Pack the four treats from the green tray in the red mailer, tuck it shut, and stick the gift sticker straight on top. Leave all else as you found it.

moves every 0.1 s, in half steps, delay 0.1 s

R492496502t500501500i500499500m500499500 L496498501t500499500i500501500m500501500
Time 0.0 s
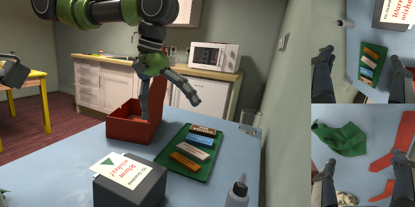C518 R455538282500600500589500455126t500425646i512574647m488574647e394451304 L511537359543588479422548540126t500575645i512426647m488426647e424476404

R495502506499508498500t500509500i500491500m500491500 L481500506499506498500t500491500i500509500m500509500
R500512513496522495500t500512500i500488500m500488500 L456502515501518496500t500488500i500512500m500512500
R504524522494540493500t500511500i500489500m500489500 L422508533500534492500t500489500i500511500m500511500
R505532530494556493500t500510499i500490499m500490499 L395508553499550488500t500489500i500511500m500511500
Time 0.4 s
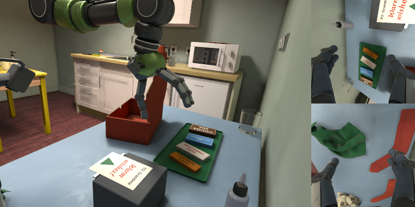C518 R456539283501600499586498449112t500435646i512564647m488564647e395451304 L508538360542587476425549544113t500566646i512436647m488436647e421479405

R500530537494568495500t500511500i500489500m500489500 L379508577496562487500t500489500i500511500m500511500
R492524544498574499500t500511500i500489500m500489500 L378506596497568488500t500489500i500511500m500511500
R487516550501576502500t500512500i500488500m500488500 L384504609496570493500t500489500i500511500m500511500
R483512551501576502500t500504500i500497500m500497500 L390502617497566497500t500496500i500503500m500503500
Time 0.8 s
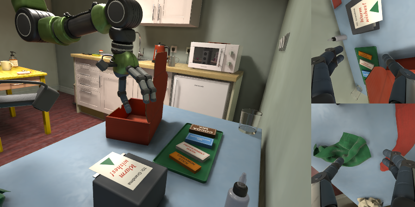C518 R457544289502600495561495421088t500447646i512552647m488552647e389460306 L489539372537584461447554565088t500553646i512448647m488448647e401493416

R481510549502578501500t500515499i500488500m500488500 L396500622498562499500t500484499i500512500m500512500
R480510547502578499500t500501500i500499500m500499500 L401500625498558501500t500498500i500501500m500501500
R479508548502578499500t500514499i500489499m500489499 L401498627499556502500t500486498i500512499m500512499
R477508550501578498500t500497500i500501500m500501500 L404498628499554504500t500504500i500498500m500498500
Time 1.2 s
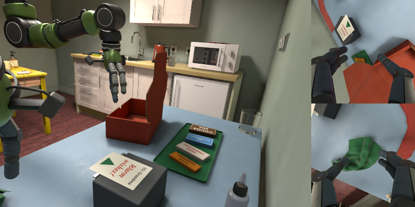C518 R454546296499600496521496402070t500456646i512544647m488544647e379474311 L471539392522583448474556578070t500543646i512456647m488456647e383499428

R475506551501578498500t500498500 L404498628499554504500t500504500
R473506551501578498500 L404498628499552504500i500495500m500495500
R475504549501576498500i500502500m500502500 L404498628499552504500
R475504549503576497500 L406496627499552504500
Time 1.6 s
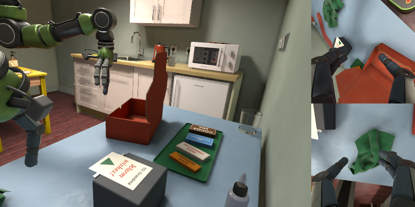C518 R450548305499600496477496403071t500455646i512544647m488544647e367485317 L455539412504582443497557582074t500546646i512455647m488455647e370501432

R477504544503568497500 L407496625501550502500
R480502539503558497500 L408498620501550502500
R485502527501540498500 L415498608500544500500
L431498591500538500500
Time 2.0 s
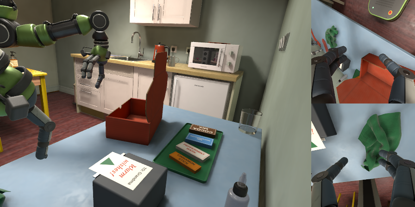C518 R447548312499600499442498418072t500455646i512544647m488544647e355492322 L439538433486582444519557580075t500547646i512454647m488454647e361501431

R495500506500510500500 L451498562500526500500
L474500533
L489500514
hold
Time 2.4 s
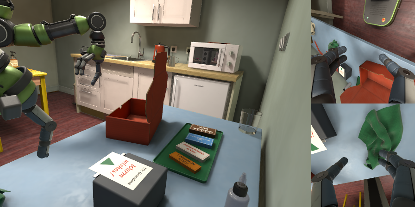C518 R446548313499600499437498422072t500455646i512544647m488544647e352493324 L431538442479582446530558576075t500547646i512454647m488454647e358500429

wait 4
R496498499 L496498499
hold
R496498499
R496498499
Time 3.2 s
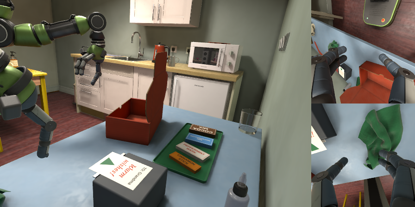C518 R446548313499600499437498422072t500455646i512544647m488544647e352493324 L431538443478582447531558576075t500547646i512454647m488454647e358500429

hold
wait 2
B502502501
B507507504
B515514507
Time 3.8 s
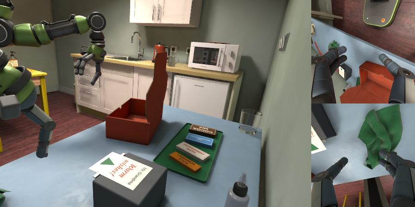C518 R446548313499600499437498422072t500455646i512544647m488544647e352493324 L431538443479582447530558576075t500547646i512454647m488454647e359500429

B523521511
B529528515
B535534518
B540539520
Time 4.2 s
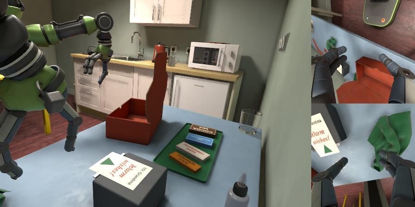C518 R459548320499600499439499420072t500455646i512544647m488544647e366493328 L440538449481582446528557577075t500547646i512454647m488454647e369500434

B544543523
B546545525
B548547525
B549548525
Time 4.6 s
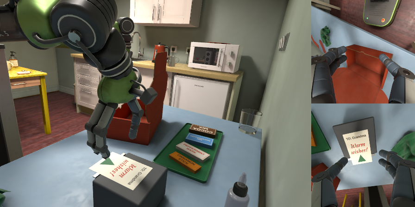C518 R489548337499600499445498417072t500455646i512544647m488544647e395493339 L461538465484582445523558579075t500547646i512454647m488454647e391500445

B549548525
B548547525
B545545524
B542541522
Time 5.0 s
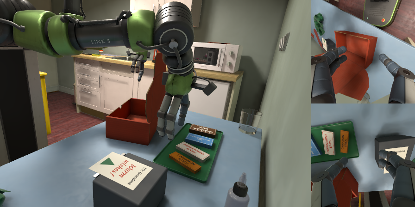C518 R521548359499600499451498413072t500455646i512544647m488544647e426493354 L483538485488582444517558580075t500547646i512454647m488454647e414500459

B537536519
B532530516
B525524513
B519518510
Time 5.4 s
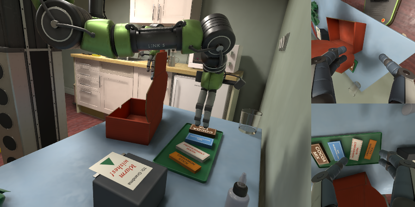C518 R544548379499600498457498410072t500455646i512544647m488544647e450494367 L500539501491582443512558581075t500547646i512454647m488454647e432500471

B512511506
hold
hold
hold
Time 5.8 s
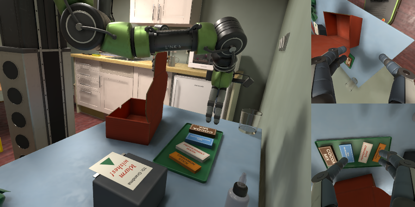C518 R552548385499600498458498409072t500455646i512544647m488544647e457494372 L505539507492582443510558581075t500547646i512454647m488454647e437500475

hold
hold
hold
R501516518t500499500
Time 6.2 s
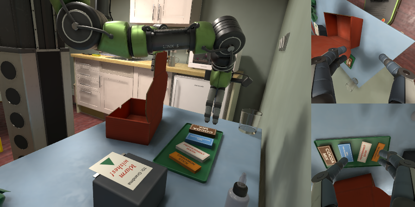C518 R550548384499600499458498409072t500455646i512544647m488544647e458493371 L504538506493582443511558581075t500547646i512454647m488454647e437500475

R498532536
R496556559
R497570576
R498580588
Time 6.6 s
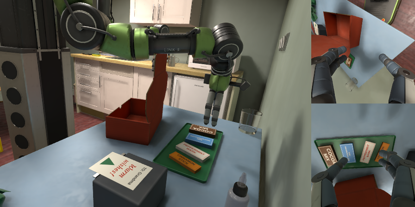C518 R551553389499600498458498409073t500454646i512544647m488544647e458493373 L504538506492582443511558581075t500547646i512454647m488454647e438500475

R501582589
R500574577
R497558561
R497534538
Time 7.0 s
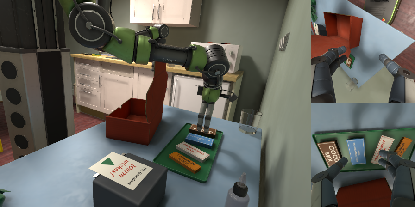C518 R551566403499600498458498409073t500454646i512544647m488544647e461492378 L504538506492582443511558581075t500547646i512454647m488454647e438500475

hold
hold
hold
hold
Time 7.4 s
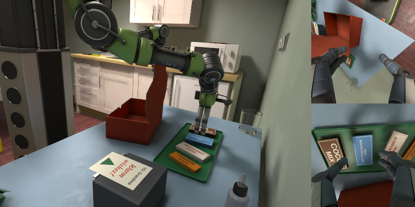C518 R551571408499600498458498409073t500454646i512544647m488544647e462491379 L504538506492582443511558581075t500547646i512454647m488454647e438500475

R498500499500498500500
hold
hold
hold
